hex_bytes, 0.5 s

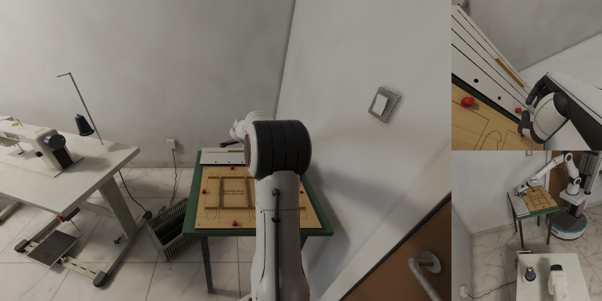R 160 608 780, 38 93 1, 12 -6 99, 7, tips 24 46 154, 25 87 157, 9 62 105, -14 57 94, -30 55 85. Base. Head -23 36. Camera 1473, 0 59 81, 100 0 0

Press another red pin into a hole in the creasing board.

80A7FC8558A4BFE86CF48800800800800800800800800800800800800800800800800800800800800
